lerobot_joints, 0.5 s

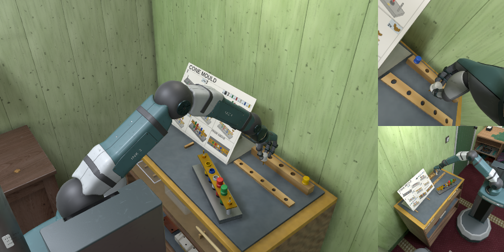R joints 91 51 80 11 0, 65 -694 993, 0 -1 -100, -1 -100 1, 16, tips 15 31 124, 24 62 126, 6 62 126. Torso joints 740. Base. Camera -603 150 1918, 64 -47 -60, -60 -80 -1
{"j1.pos": 90.8, "j2.pos": 51.4, "j3.pos": 80.1, "j4.pos": 11.0, "j5.pos": -0.2, "grip.pos": 17, "thumb_x.pos": 15.0, "thumb_y.pos": 30.9, "thumb_z.pos": 124.3, "index_x.pos": 23.9, "index_y.pos": 62.0, "index_z.pos": 125.6, "middle_x.pos": 6.3, "middle_y.pos": 61.9, "middle_z.pos": 125.6, "t1.pos": 740.5, "forward.pos": 0.0, "left.pos": 0.0, "turn_left.pos": 0.0}

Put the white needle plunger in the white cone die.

{"j1.pos": 87.8, "j2.pos": 34.9, "j3.pos": 108.3, "j4.pos": -0.1, "j5.pos": -0.2, "grip.pos": 1, "thumb_x.pos": 16.8, "thumb_y.pos": 49.6, "thumb_z.pos": 117.9, "index_x.pos": 22.1, "index_y.pos": 52.1, "index_z.pos": 122.6, "middle_x.pos": 6.0, "middle_y.pos": 53.1, "middle_z.pos": 122.2, "t1.pos": 740.5, "forward.pos": -0.1, "left.pos": 0.0, "turn_left.pos": 0.0}
